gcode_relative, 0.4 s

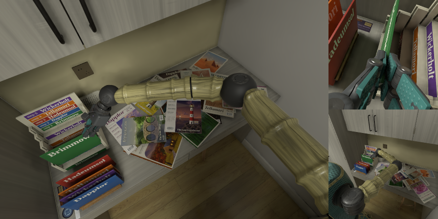R 845 254 203, -3 70 -71, 100 4 1, 4. Base. Camera 340 66 909, 52 -20 -83, -46 -89 -7

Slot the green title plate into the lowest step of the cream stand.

G91 G1 X0.1 Y0.0 Z-10.2 A0.2 B0.2 C0.5 S0.0
